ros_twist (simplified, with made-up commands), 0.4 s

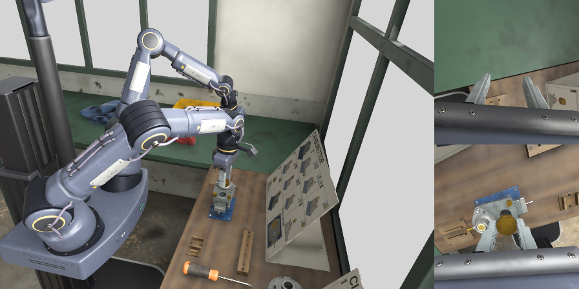R 459 125 142, 0 0 -100, -25 -97 0, 32. L 445 453 158, 25 17 -95, 94 -26 20, 54. Base. Camera 564 -691 757, -14 85 -50, 98 20 5

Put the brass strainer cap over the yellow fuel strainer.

right_twist: {linear: {x: -0.006, y: 0.113, z: -0.014}, angular: {x: 0.00, y: 0.00, z: 0.66}}
right_gripper: {position: 0.000}
left_twist: {linear: {x: 0.000, y: 0.001, z: 0.000}, angular: {x: 0.00, y: 0.00, z: 0.00}}
left_gripper: {position: 0.054}
cmd_vel: {linear: {x: 0.000, y: 0.000}, angular: {z: 0.000}}
